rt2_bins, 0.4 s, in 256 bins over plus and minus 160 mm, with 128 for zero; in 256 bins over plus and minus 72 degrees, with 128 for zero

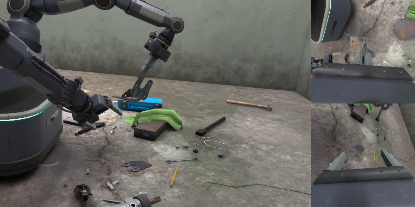R 458 -108 225, 47 68 -57, 81 -7 59, 100. L 569 195 357, -48 -19 -86, 70 51 -51, 3. Camera 612 -1168 612, 1 96 -28, 100 2 9

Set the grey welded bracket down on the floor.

0 131 173 154 116 97 161 23 128 128 128 128 128 128 255
